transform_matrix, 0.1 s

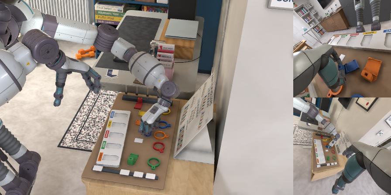R 477 -341 524, 0 0 -100, 72 70 0, 119, tips 21 -14 152, 30 130 154, 6 130 155. L 727 90 23, -1 -2 -100, 66 75 -2, 8, tips 24 -37 132, 26 -77 135, 9 -54 84. Camera 739 -1412 1230, -2 84 -55, 100 4 3
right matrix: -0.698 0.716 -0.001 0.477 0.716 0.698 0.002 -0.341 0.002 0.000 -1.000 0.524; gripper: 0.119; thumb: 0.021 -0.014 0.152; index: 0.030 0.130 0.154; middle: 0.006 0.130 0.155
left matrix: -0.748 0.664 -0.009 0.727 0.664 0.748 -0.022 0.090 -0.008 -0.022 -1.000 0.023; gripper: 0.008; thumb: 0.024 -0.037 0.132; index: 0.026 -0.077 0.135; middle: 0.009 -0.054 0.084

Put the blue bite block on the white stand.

right matrix: -0.699 0.715 -0.001 0.477 0.715 0.699 0.002 -0.341 0.002 0.000 -1.000 0.524
left matrix: -0.748 0.664 -0.008 0.727 0.664 0.748 -0.022 0.090 -0.008 -0.022 -1.000 0.029; gripper: 0.000; thumb: 0.025 -0.043 0.131; index: 0.027 -0.071 0.133; middle: 0.009 -0.054 0.081
